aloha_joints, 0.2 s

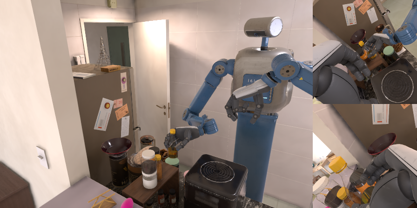R joints -2 31 -27 128 -47 -92 151, 638 -378 1313, 93 -14 -33, -15 -99 -2, 56, tips 21 27 176, 30 103 178, 6 106 178, -18 104 173, -40 102 155. L joints 76 28 -54 100 98 -86 -26, 656 -9 1566, 2 -1 -100, 9 100 -1, 55, tips 21 -29 176, 33 -105 178, 9 -105 178, -14 -57 94, -30 -55 84. Torso joints 788. Camera 1602 94 1957, -81 -48 -34, -50 87 -3
[1.326, 0.483, -0.950, 1.743, 1.704, -1.505, -0.449, 0.41, 0.021, -0.029, 0.176, 0.033, -0.105, 0.178, 0.009, -0.105, 0.178, -0.014, -0.057, 0.094, -0.030, -0.055, 0.084, -0.043, 0.537, -0.463, 2.226, -0.817, -1.613, 2.634, 0.41, 0.021, 0.027, 0.176, 0.030, 0.103, 0.178, 0.006, 0.106, 0.178, -0.018, 0.104, 0.173, -0.040, 0.102, 0.155, 0.788]

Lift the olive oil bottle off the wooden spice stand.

[1.314, 0.408, -0.960, 1.640, 1.825, -1.622, -0.756, 0.41, 0.022, -0.028, 0.176, 0.033, -0.105, 0.178, 0.009, -0.105, 0.178, -0.014, -0.057, 0.094, -0.029, -0.055, 0.084, -0.046, 0.526, -0.533, 2.269, -0.848, -1.582, 2.601, 0.30, 0.021, 0.056, 0.169, 0.030, 0.088, 0.175, 0.006, 0.096, 0.176, -0.018, 0.099, 0.172, -0.040, 0.101, 0.155, 0.789]
